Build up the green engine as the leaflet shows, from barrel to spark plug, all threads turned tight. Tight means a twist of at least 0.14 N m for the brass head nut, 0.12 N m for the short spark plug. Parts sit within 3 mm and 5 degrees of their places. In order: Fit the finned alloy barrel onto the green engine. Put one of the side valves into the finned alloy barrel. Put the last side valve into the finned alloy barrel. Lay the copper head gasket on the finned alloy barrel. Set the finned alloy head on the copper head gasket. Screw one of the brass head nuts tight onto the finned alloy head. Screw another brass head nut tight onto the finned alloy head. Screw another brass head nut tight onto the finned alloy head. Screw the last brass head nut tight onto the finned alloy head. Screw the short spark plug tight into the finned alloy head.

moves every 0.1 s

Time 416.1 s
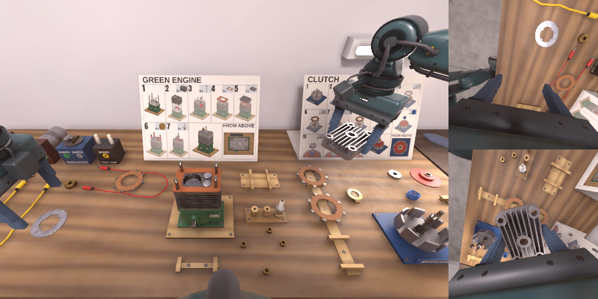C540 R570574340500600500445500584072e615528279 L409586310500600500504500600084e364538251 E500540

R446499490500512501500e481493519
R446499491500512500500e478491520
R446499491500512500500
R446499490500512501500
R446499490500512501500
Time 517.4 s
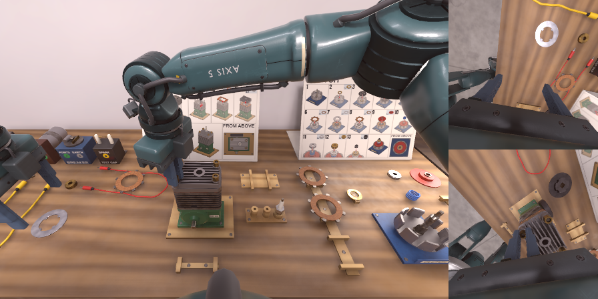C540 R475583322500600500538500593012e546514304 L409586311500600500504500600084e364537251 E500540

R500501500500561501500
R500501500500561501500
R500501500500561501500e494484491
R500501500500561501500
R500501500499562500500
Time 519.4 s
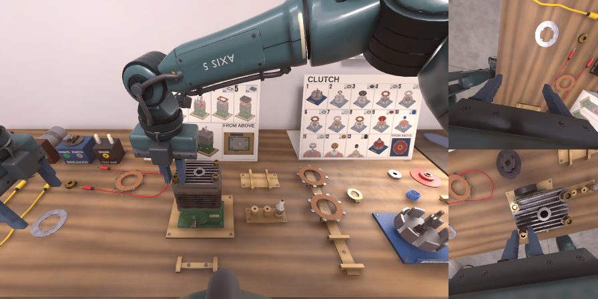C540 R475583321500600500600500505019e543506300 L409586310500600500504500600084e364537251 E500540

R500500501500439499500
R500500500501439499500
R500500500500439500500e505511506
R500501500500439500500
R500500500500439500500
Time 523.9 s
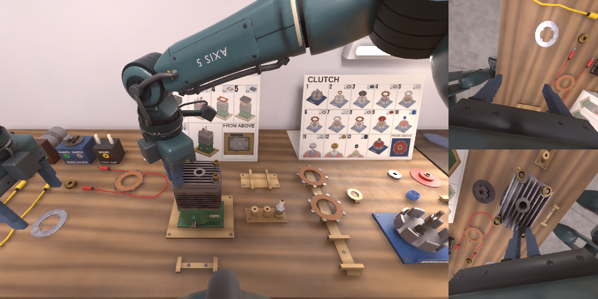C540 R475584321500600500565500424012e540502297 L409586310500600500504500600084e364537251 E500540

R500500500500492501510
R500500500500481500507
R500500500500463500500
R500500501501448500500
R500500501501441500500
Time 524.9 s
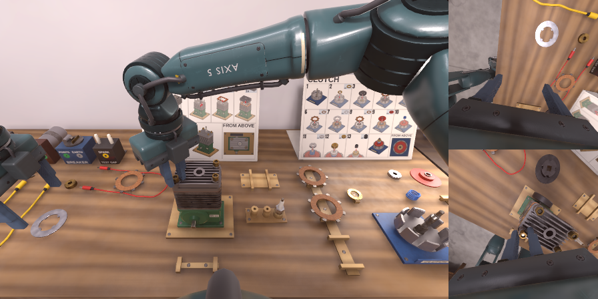C540 R475583321500600500565500576019e546513304 L409586310500600500504500600084e364537251 E500540

R500500500501439500500
R500500500500438500500
R500500500500439499500
R500500500500440499500e501508503
R500501500500439500500
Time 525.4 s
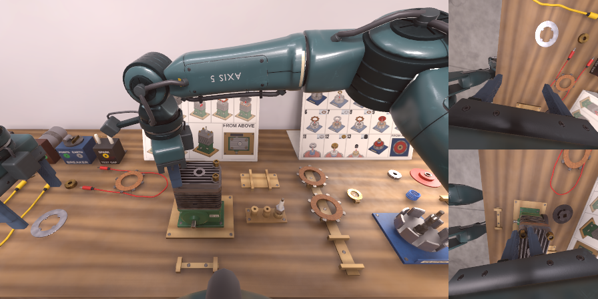C540 R475583322500600500460500592019e547519306 L409586310500600500504500600084e364538251 E500540

R500500500500439500500
R500500500500439500500
R500500500500439499500
R500501500501439499500
R500500500501443500489
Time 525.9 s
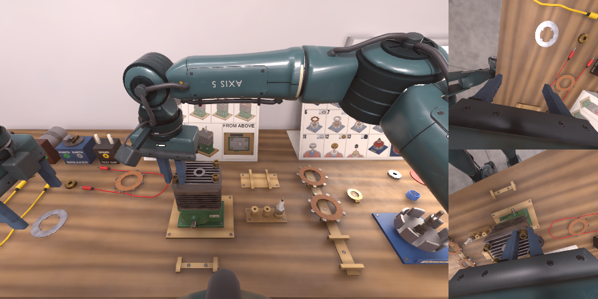C540 R475583322500600500401500515019e548525308 L409586310500600500504500600084e364537251 E500540

R500500500500464500500
R500500500500491500500
R500501500500522500500e500493498
R500501500499544500500
R500501500499555500495
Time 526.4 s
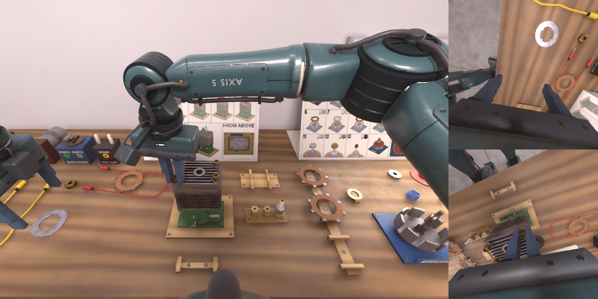C540 R475583322500600500401500516012e548524308 L409586310500600500504500600084e364537251 E500540

R500501500500558500500
R500501500500558501500
R500501500500557501500
R500501500500558501500
R500501500500557501500e498488496
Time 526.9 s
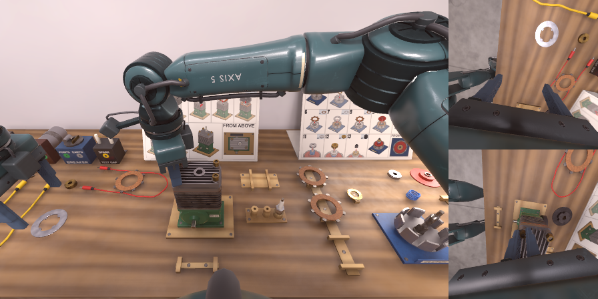C540 R475583322500600500476500597012e548520307 L409586310500600500504500600084e364537251 E500540

R500501500500557501500
R500501500500558500500
R500501500500558500500
R500501500500558501500
R500501500500558501500e496485493
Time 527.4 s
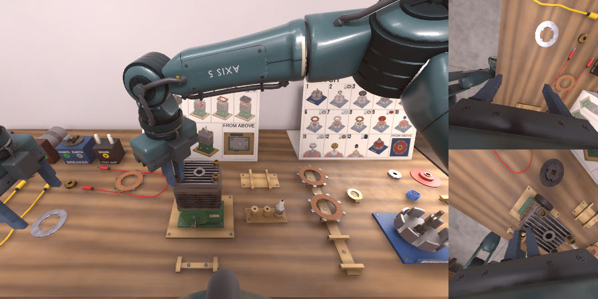C540 R475583321500600500573500569012e546514304 L409586310500600500504500600084e364537251 E500540

R500501500500557501500
R500501500500558501500
R500501500500554501500
R500501500500534500500
R500501500500514500500
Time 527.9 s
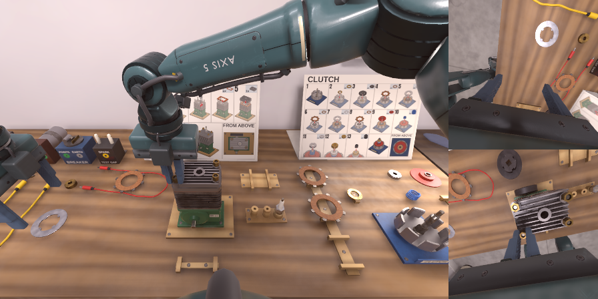C540 R475583321500600500600500494012e544507301 L409586310500600500504500600084e364537251 E500540

hold
hold
R500501500500500500510
R500501500500500500507
hold
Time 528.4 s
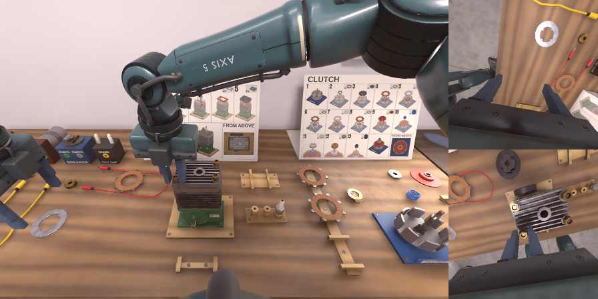C540 R475583321500600501600500493020e543507301 L410586310500600500504500600084e364537251 E500540

hold
R500499501
R502490501500499500500
R507481501500497500512
R524479502500490500500
R541483504500483500500
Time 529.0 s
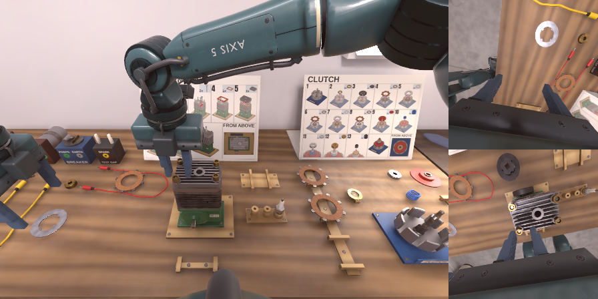C540 R477578322500600500600500496029e549504300 L410586310500600500504500600084e364537251 E500540

R552489507500479500500
R554495507500478500500
R555501506500477500500
R554507505499477499500e549508494
R551517506499477499500e543512494
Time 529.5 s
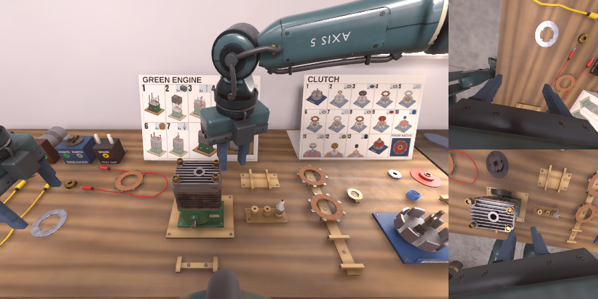C540 R507576324499600500592501539031e576506297 L409586310500600500504500600084e364537251 E500540

R547527506500476499500
R542535505500476499500
R538539504500478499500
R534540504500479500500
R531537503500480500500
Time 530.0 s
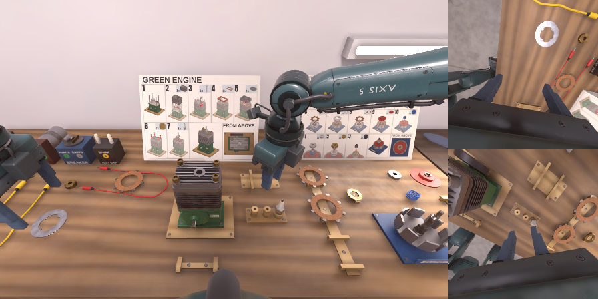C540 R528592326500600500571500570031e594517295 L409586310500600500504500600084e364537251 E500540

R525529502500485499500
R517520502501490499500
R510512502501493500500
R506507501500496500500
R504505500500498500500
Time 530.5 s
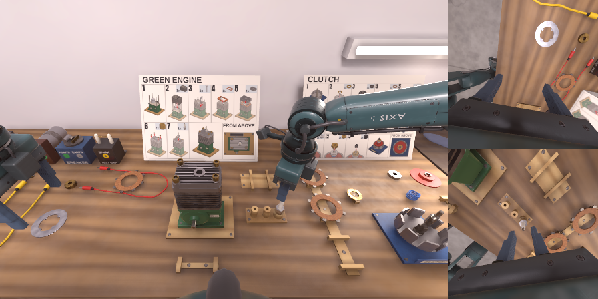C540 R538604327500600500553500585031e600523293 L409586310500600500504500600084e364537251 E500540

R503503500500499500500
R501501500
hold
hold
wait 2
R499509499500499500500e498502502
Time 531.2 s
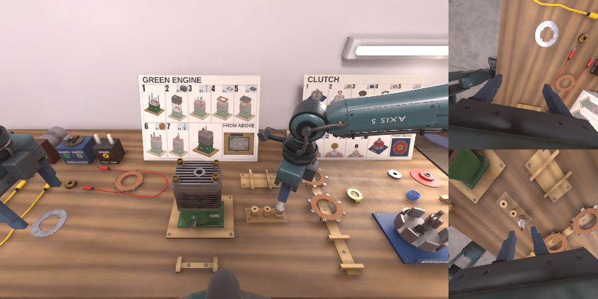C540 R539605327500600500553500585031e600524293 L409586310500600500504500600084e364537251 E500540

R498518498e495505505
R499524498e495509506
R500525499e495512506
R500524500e496511505
R500520500
